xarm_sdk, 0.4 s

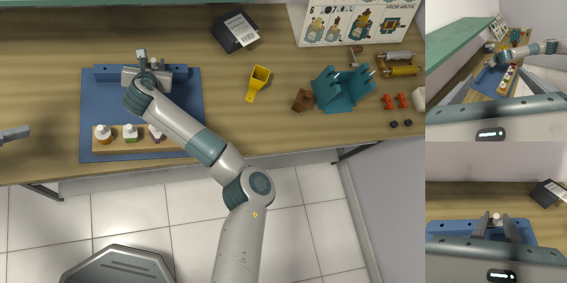R 827 58 936, 78 11 -62, 14 -99 0, 38. L 491 230 1219, 64 -57 -51, -65 -76 4, 128. Base. Camera 318 -108 1773, 34 -7 -94, 22 -96 16
right.set_servo_cartesian([827.5, 58.2, 936.1, -179.9, -51.6, 8.2])
right.set_gripper_position(253)
left.set_servo_cartesian([491.4, 230.0, 1218.8, 175.7, -59.4, -36.8])
left.set_gripper_position(850)
base.move(0.0, 0.0, 0.0)

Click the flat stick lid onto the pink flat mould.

right.set_servo_cartesian([827.7, 58.7, 935.7, -179.9, -51.6, 8.2])
right.set_gripper_position(53)
left.set_servo_cartesian([491.5, 229.9, 1218.6, 175.8, -59.4, -36.9])
base.move(0.1, 0.0, 0.0)
